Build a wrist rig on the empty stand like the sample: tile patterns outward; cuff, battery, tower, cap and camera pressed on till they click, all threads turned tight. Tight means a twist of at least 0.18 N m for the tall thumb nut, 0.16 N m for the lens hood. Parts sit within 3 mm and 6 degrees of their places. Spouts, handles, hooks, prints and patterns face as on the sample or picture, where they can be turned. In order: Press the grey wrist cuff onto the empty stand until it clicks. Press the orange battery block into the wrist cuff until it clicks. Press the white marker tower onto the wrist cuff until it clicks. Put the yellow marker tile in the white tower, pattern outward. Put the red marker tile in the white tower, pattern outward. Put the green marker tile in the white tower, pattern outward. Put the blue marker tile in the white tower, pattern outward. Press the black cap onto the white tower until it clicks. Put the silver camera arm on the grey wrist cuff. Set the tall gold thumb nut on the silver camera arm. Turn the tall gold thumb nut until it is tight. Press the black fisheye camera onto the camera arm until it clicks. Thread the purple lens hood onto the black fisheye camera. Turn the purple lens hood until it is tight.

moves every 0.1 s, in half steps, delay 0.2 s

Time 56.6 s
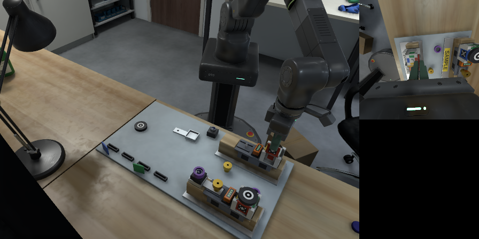C542 R568635371500600500442500418003e573522447

hold
R499498503
hold
R499500503
R499506503
R499512503
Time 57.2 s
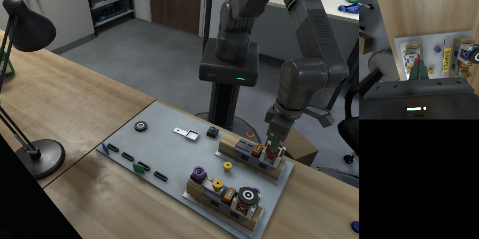C542 R568636371500600500442500418003e573523446

R499520503
R499524503
R499520503
R499512503500500500506
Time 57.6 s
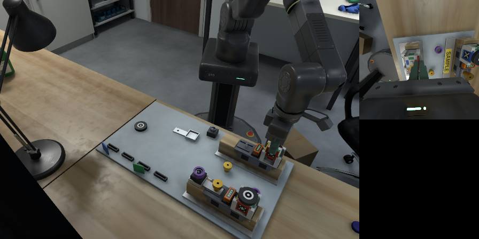C542 R568639371500600500442500418003e573524445

hold
hold
hold
R499498503
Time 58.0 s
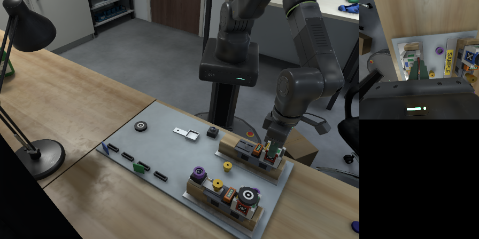C542 R568642371500600500442500418008e573525444

R499490503
R492478503
R473470501500498500500
R448474502500494500510
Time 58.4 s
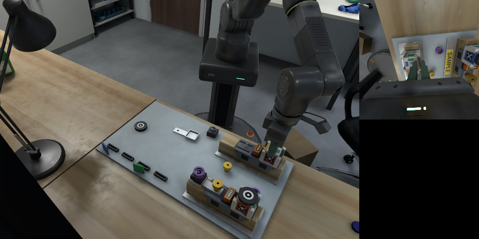C542 R567640371500600500442500418009e573524445

R416490503500492500500
R393504505500492500500
R381514505500490500500
R379516506500490500500
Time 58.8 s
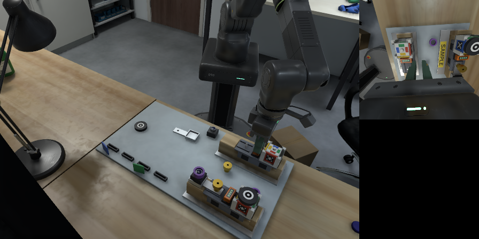C542 R551637372500600500447500415019e564523445

R379518506500490500500
R380516503498490501500
R380516503498488501500
R381518505501488502500
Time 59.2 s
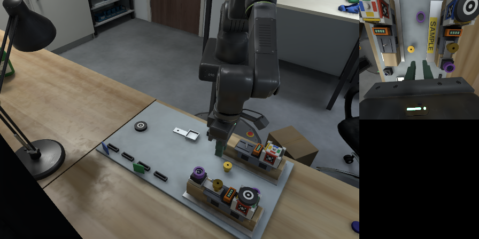C542 R524641372500600500454500411019e550527442

R381518505501490502500
R381518505500490500500
R381516505500490500500
R382518504498490501500
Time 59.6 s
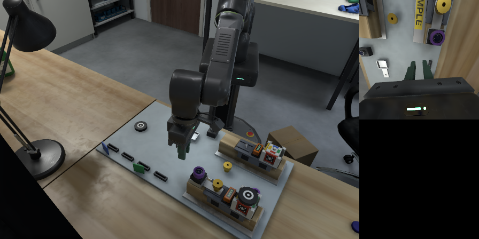C542 R502645373500600500460500408019e540532440

R393520503499490503500
R410520503501492502500
R441518502
R471514502498498501500
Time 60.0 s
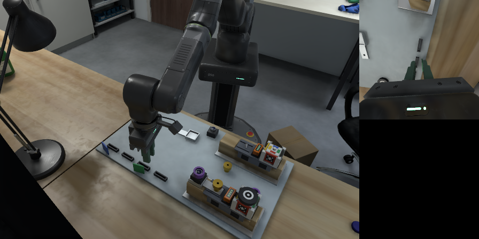C542 R475650373500600501468501405019e523544438

R492506503
hold
R503498501
hold
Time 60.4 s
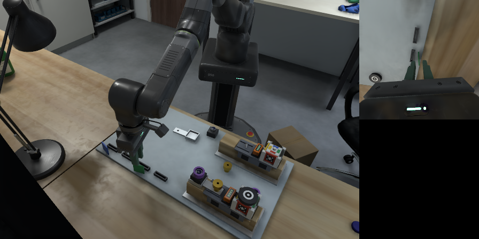C542 R471652374500600500469500405019e520547437

hold
hold
hold
R504498501
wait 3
R501506502
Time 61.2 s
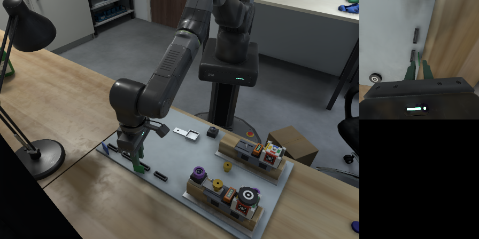C542 R471652373500600500469500405019e520546437

R501514502500502500500
R499524503
R499528503500502500500
R501524502500502500500
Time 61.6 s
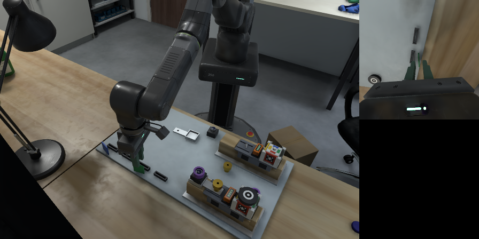C542 R471654373500600500468500405019e520547437

R503516501
hold
hold
R501498502500500500497
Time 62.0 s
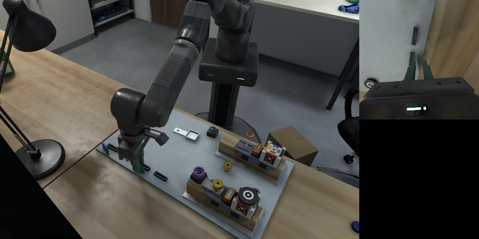C542 R471659374500600500467500406019e519551435

hold
hold
hold
R503498501500500500497
hold
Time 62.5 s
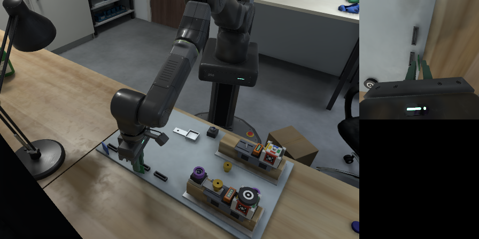C542 R471659374500600500467500406016e519551435

R501498502500500500497
hold
R501498502501500502497
hold
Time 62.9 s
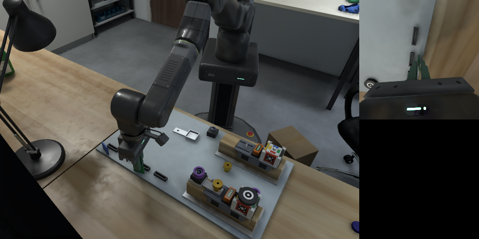C542 R471659374500600500467500406009e519551435

hold
hold
R503488501498500501497
R503474501
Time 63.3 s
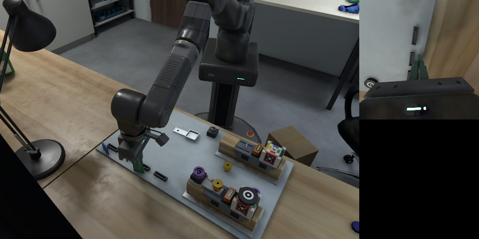C542 R471659374500600501467500406004e519551435

R503454501
R507442502500502500507
R528440501500514500500
R552448502502526499500
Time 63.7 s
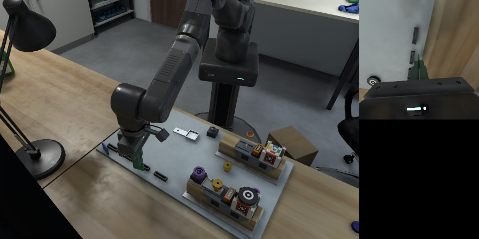C542 R471653374499600500467500406003e521545438

R581460500500540500500
R602470499500552500500
R614476499500556500500
R617478500499558498500
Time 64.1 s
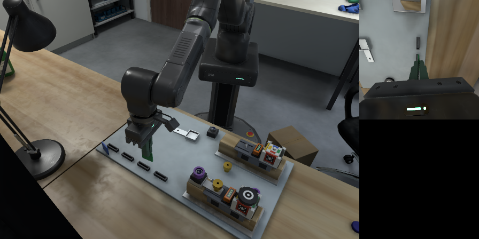C542 R484643374499600500446499416003e531535440

R617478500499560498500
R617476500502560499500
R617478500502558499500
R615478501500558500500
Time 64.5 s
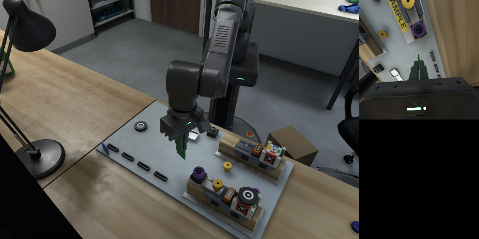C542 R506639373500600500418500442003e541529443

R615478501499560498500
R615476501499560498500
R615478501500560500500
R615478501500560500500
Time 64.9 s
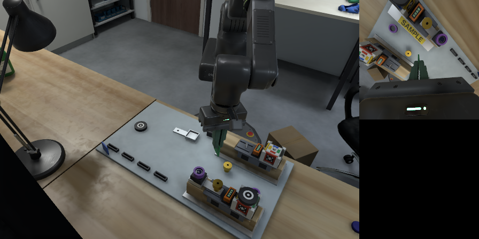C542 R534634373500600500401500488003e558522447

R615480501500560500500
R613482500499558498500
R600496500499552498500
R583508500500544500500
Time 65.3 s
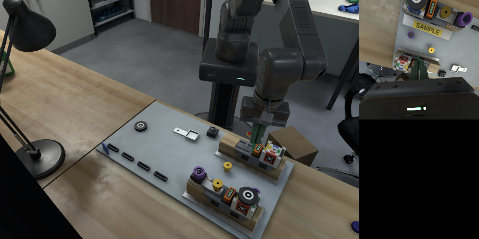C542 R560629373499600500405499532003e570519450

R554516502500528500500
R524516502499514498500
R505508502
hold
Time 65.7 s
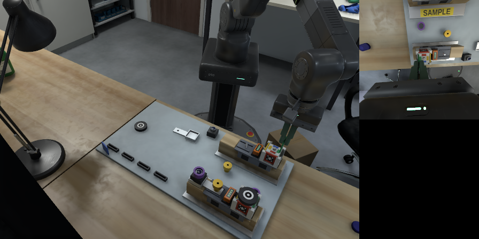C542 R575631372499600501417499556003e576520449

R499498503
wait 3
R497498503
hold
R496498501
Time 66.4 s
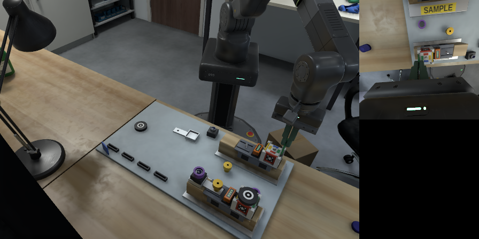C542 R575632372500600500418500557003e577521449

hold
hold
hold
R499504503
R499508503
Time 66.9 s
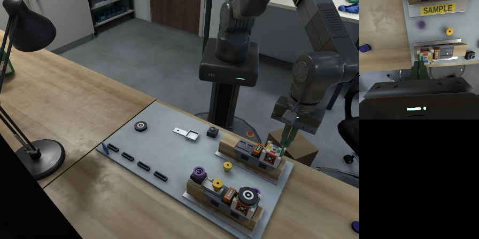C542 R575632372500600500418500557003e576521449

R499510503
R499508503
R499506503
R498502501
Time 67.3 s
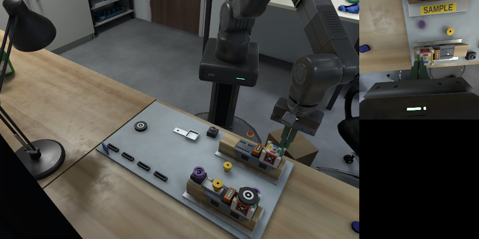C542 R575634372500600500418500557003e577522448

R499500503
R499500504
R499502504
R499504503
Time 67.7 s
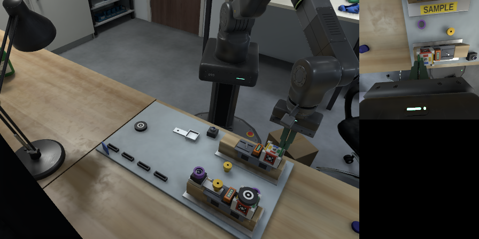C542 R575635373500600500418500557003e577522448

hold
hold
hold
R499504503
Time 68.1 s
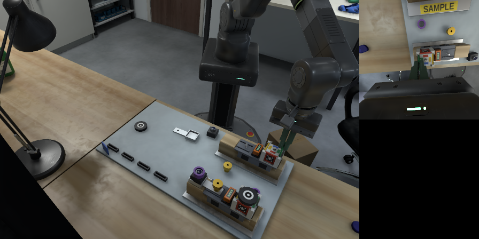C542 R575636373500600500418500557003e577522447

R499512503
R499520503
R498524501
R498520501
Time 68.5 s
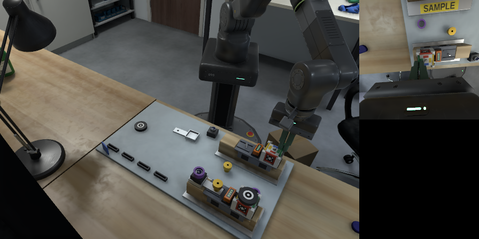C542 R575639373500600500418500557003e577523446

R499512503500500500510
R499502503498500501506
hold
R499500503
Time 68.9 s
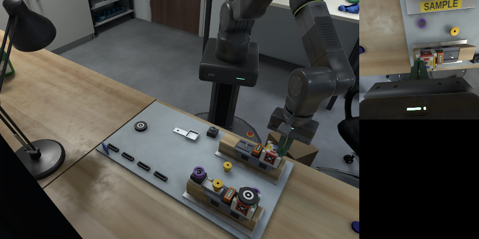C542 R575642372500600500418500557003e577525445

hold
hold
R501498502
R499490503
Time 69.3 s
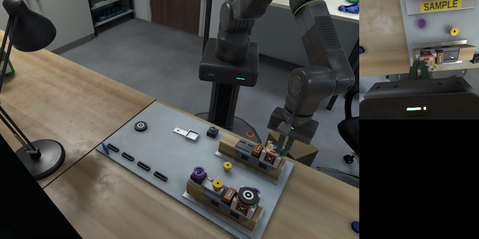C542 R575642373500600500418500557008e577525445

R494478502
R472470506500494500500
R448470510500486500510
R418482515500476500500
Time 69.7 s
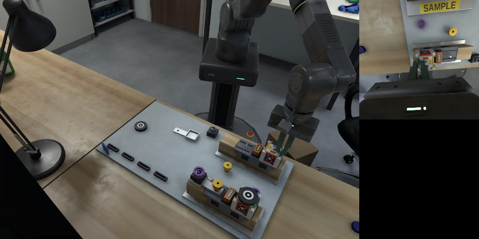C542 R574639373500600500418500557008e577524446

R394496519500470500500
R382506521500468500500
R380510522500468500500
R382512521500466500500
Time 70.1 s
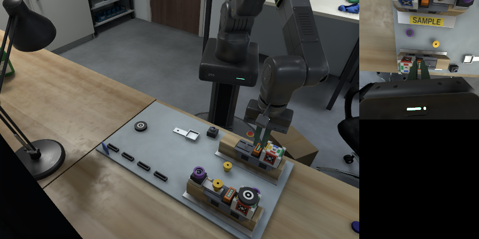C542 R555636376500600500409500541016e568521448

R382512521500466500500
R380512522501466502500
R380512522501466502500
R382514521501466502500
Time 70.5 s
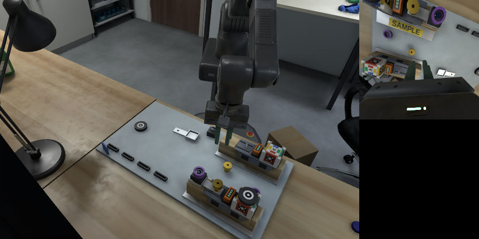C542 R526640381500600500401500514018e551522447

R382514521500468500500
R382512521500468500500
R382512520498466501500
R383512519499466503500
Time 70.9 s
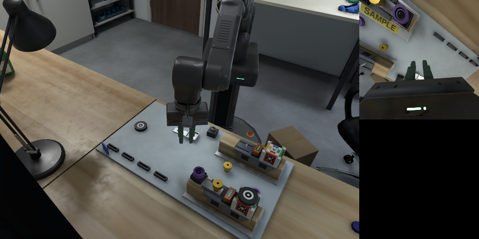C542 R500643385501600500401501489018e537526447

R384512521501466502500
R384512521501466502500
R382512521500466500500
R382512521500468500500
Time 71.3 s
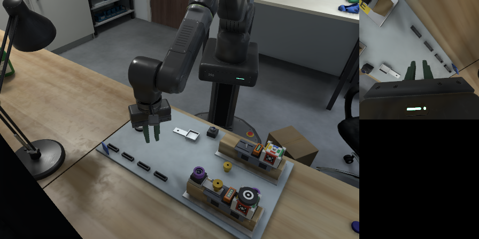C542 R474646389500600500407500464018e523532446

R384512521498468501500
R396516519499470503500
R412516517501474502500
R445516512501482502500
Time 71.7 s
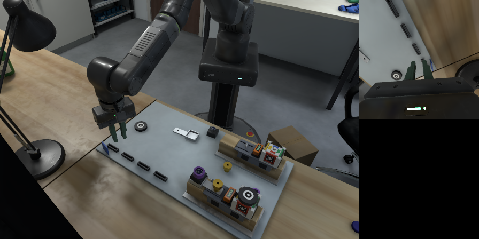C542 R449649393500600500418500443018e508542447

R472512506
R492506503498498501500
hold
hold
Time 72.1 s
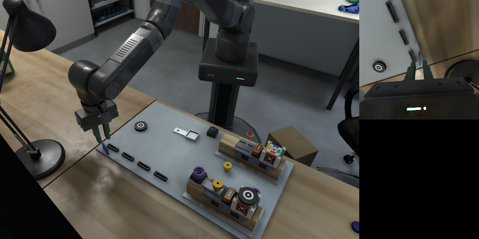C542 R441652395500600500423500436018e503548447

hold
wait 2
R504498499
hold
R504498501
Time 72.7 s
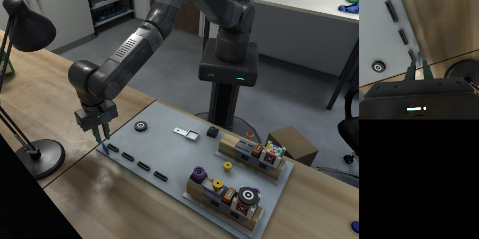C542 R441652394500600500423500436018e503548447

hold
hold
R501504502
R501512502
R499522503500498500500
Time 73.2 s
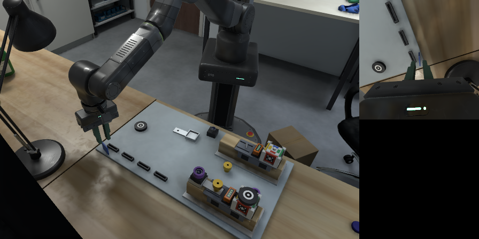C542 R441652394500600500423500436018e503548447

R499528503
R501524502
R503514501
R503506501
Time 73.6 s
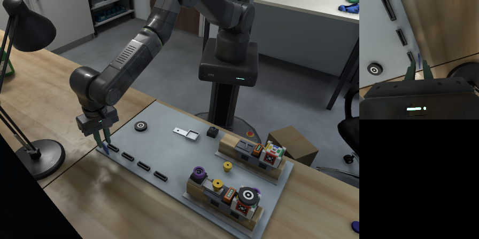C542 R441658395500600500424500436018e502551446

hold
hold
R503498501501500502497
hold
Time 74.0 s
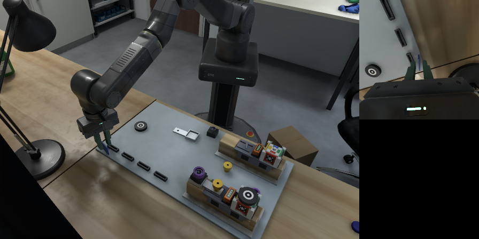C542 R441659395500600500424500436018e502552446

R503498501500500500500
hold
R501498502500500500497
hold
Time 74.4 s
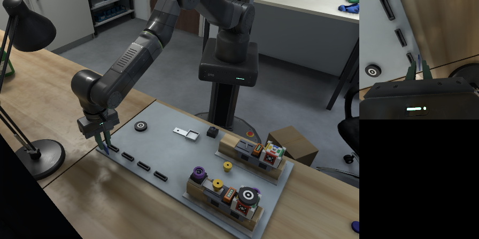C542 R441659395500600500424500436015e502552446

R503498501500500500497
hold
R503498501500500500497
hold
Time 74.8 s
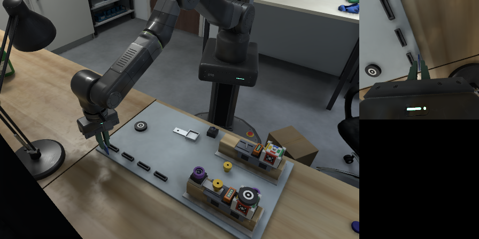C542 R441659395500600500424500436009e502552446

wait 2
R501486502
R503472501
R504452501
R509440501
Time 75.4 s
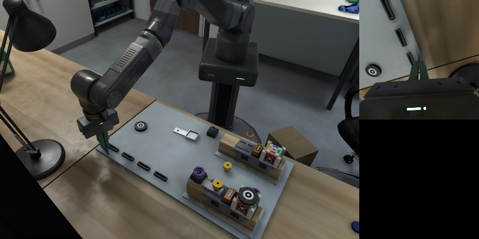C542 R441658395500600500424500436003e502550446

R529440498
R556450495500498500500
R586464492500494500500
R607476491500492500500
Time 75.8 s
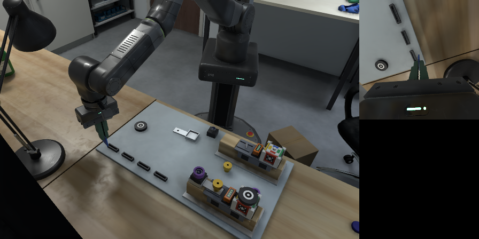C542 R444648394500600500423500436003e505544448

R617482489500494500500
R619482489500494500500
R619482489500494500500
R619482489500494500500
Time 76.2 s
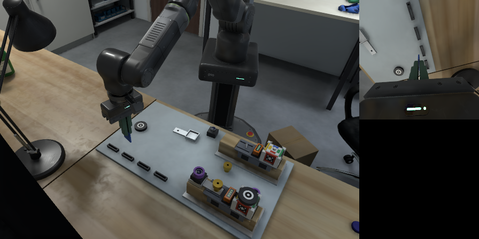C542 R465642392500600500426500432003e518532449

R619482487500494500500
R619482489499492498500
R619482489499492498500
R619482489500494500500
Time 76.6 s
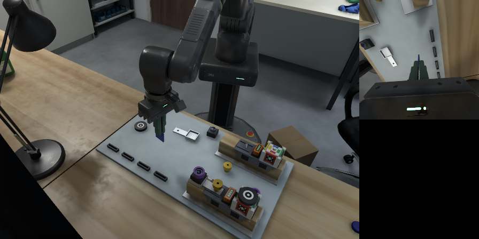C542 R493638389499600500430499428003e536522451

R619482489502494499500
R619482489501494497500
R617482487499494498500
R617482487500494500500
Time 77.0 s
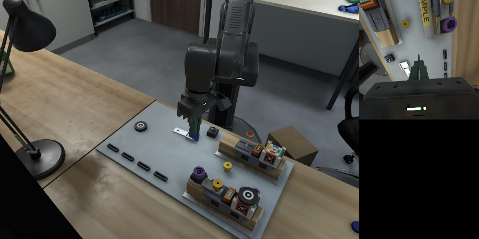C542 R519634386499600501434500425003e550517452

R619482489500492500500
R619482489499492498500
R617484489499494498500
R613488489500494500500
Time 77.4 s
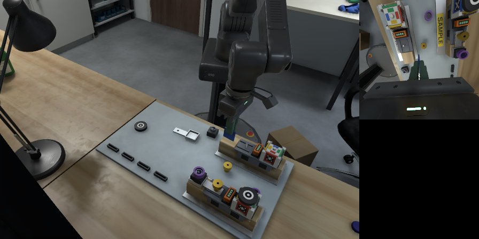C542 R545631383499600500438500422003e563515454

R603496490500494500500
R586508492499496498500
R556514495499498498500
R527514499499498498500
